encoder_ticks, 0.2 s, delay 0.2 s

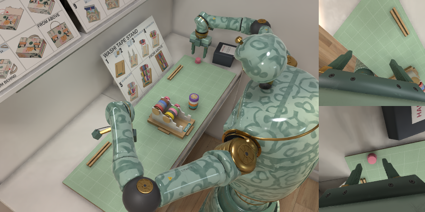R joints 97 63 -92 73 -121 100 -112, 545 -488 70, 0 0 -100, -100 -1 0, 60. L joints 134 64 -118 116 -110 104 -131, 448 320 177, -1 0 -100, 57 -82 -1, 110. Torso joints 250. Base. Camera 36 753 1048, 36 -58 -73, -85 -53 0
3151,2769,998,2878,672,3184,778,60,3567,2782,710,3365,796,3235,561,110,250,0,0,2048

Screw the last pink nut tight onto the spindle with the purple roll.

3103,2755,997,2856,693,3122,723,60,3568,2782,710,3365,795,3235,561,110,250,0,0,2048
